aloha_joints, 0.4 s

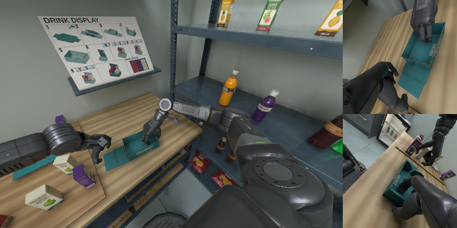R joints 59 49 -64 91 101 -69 -60, 450 -186 16, 0 1 -100, -2 100 1, 44, tips 15 17 124, 23 77 125, 6 76 125, -10 40 66, -22 39 59. L joints 96 30 -106 104 70 -56 46, 466 45 64, -12 11 -99, -80 58 16, 35, tips 16 -11 115, 16 -78 110, 6 -44 74, -10 -40 66, -21 -39 60. Torso joints 309. Base. Head -34 40. Camera 76 -48 548, 62 -43 -66, -56 -83 2
[1.683, 0.530, -1.846, 1.818, 1.223, -0.972, 0.799, 0.36, 0.016, -0.011, 0.115, 0.016, -0.078, 0.110, 0.006, -0.044, 0.074, -0.010, -0.040, 0.066, -0.021, -0.039, 0.060, 1.038, 0.861, -1.125, 1.595, 1.771, -1.213, -1.042, 0.46, 0.015, 0.017, 0.124, 0.023, 0.077, 0.125, 0.006, 0.076, 0.125, -0.010, 0.040, 0.066, -0.022, 0.039, 0.059, 0.309, 0.000, 0.000, 0.000, -0.590, 0.692]

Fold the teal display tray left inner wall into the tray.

[1.608, 0.567, -1.794, 1.700, 1.519, -0.858, 0.101, 0.27, 0.016, -0.019, 0.108, 0.017, -0.074, 0.106, 0.006, -0.043, 0.073, -0.010, -0.040, 0.065, -0.021, -0.039, 0.060, 1.035, 0.859, -1.135, 1.594, 1.754, -1.210, -1.039, 0.47, 0.015, 0.017, 0.124, 0.024, 0.077, 0.125, 0.006, 0.077, 0.125, -0.010, 0.040, 0.066, -0.021, 0.040, 0.059, 0.308, 0.000, 0.000, 0.000, -0.590, 0.692]
